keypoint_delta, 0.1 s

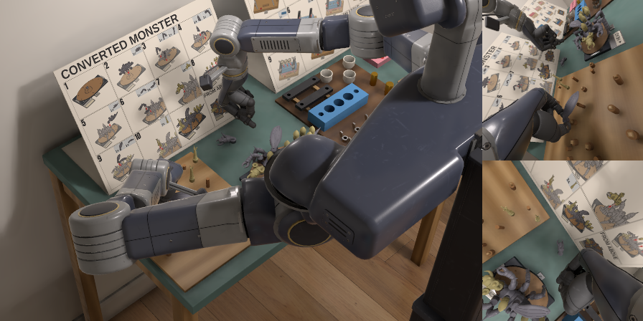R 43 1271 1300, 63 72 -31, -57 69 44, 0, tips 21 44 80, 18 47 124, 6 44 75, -10 40 66, -22 39 60. L -144 1294 1087, -18 98 7, -28 1 -96, 2, tips 15 -35 124, 16 -59 125, 7 -45 63, -10 -42 56, -22 -42 51. Base. Camera 1345, 1 73 68, 100 -1 0

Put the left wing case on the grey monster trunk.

Rt500500500i500500500m500499500r500500501l500500501 L500488499502499505500500496t501490497i501509497m500500500r500500500l501500500
